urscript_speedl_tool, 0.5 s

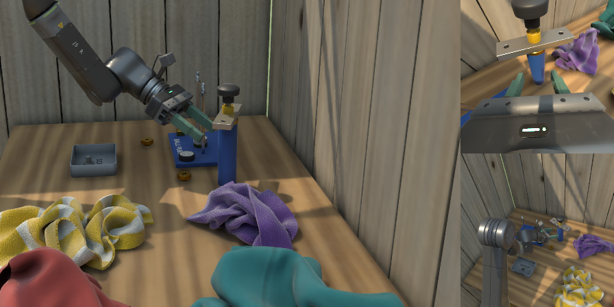R -48 462 1305, 79 50 -35, -40 0 -92, 56. Base. Camera 575, 1 37 93, 100 -2 0

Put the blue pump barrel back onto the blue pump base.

speedl(in_tool([0.001, -0.001, 0.105, -0.08, 0.00, 0.06]), a=5)
rq_move(126)
set_base([0.000, 0.000, 0.000])
